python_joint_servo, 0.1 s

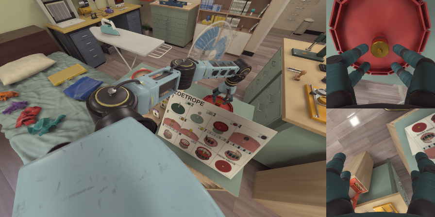R joints 127 55 -105 110 -65 98 144, 418 -216 355, 0 0 -100, 0 100 0, 112, tips 19 -66 131, 19 66 131, -19 66 131, -19 -66 131. L joints 78 24 -83 42 -99 83 146, 624 258 103, 0 0 -100, -63 78 0, 39, tips 18 28 131, 19 -28 131, -19 -27 131, -19 27 131. Torso joints 752. Base. Head 59 54. Camera 93 62 623, 30 50 -81, 85 -52 0
right.servo_j([2.225, 0.953, -1.837, 1.921, -1.131, 1.704, 2.517])
right.gripper.move(0.112)
right.move_thumb(0.019, -0.066, 0.131)
right.move_index(0.019, 0.066, 0.131)
right.move_middle(-0.019, 0.066, 0.131)
right.move_ring(-0.019, -0.066, 0.131)
left.servo_j([1.355, 0.418, -1.450, 0.724, -1.725, 1.444, 2.553])
left.gripper.move(0.039)
left.move_thumb(0.018, 0.028, 0.131)
left.move_index(0.019, -0.028, 0.131)
left.move_middle(-0.019, -0.027, 0.131)
left.move_ring(-0.019, 0.027, 0.131)
torso.move(0.752)
base.move(0.000, 0.000, 0.000)
head.move(1.023, 0.942)

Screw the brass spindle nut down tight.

left.servo_j([1.356, 0.410, -1.450, 0.707, -1.726, 1.442, 2.542])
left.move_middle(-0.019, -0.028, 0.131)
head.move(1.021, 0.941)
